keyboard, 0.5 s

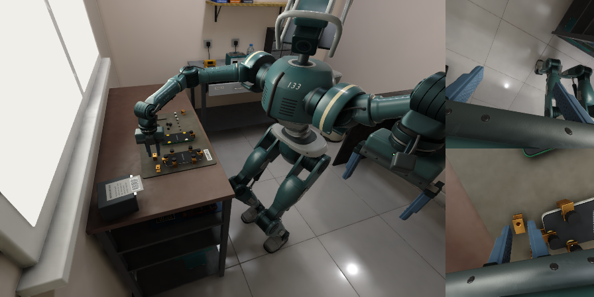R -276 607 713, 1 100 0, 97 -1 23, 26. L 328 331 288, 0 100 0, -54 0 84, 110. Base. Camera 649, 2 62 78, 100 -4 0

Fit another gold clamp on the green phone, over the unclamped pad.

R> a1 f6 s1 x16
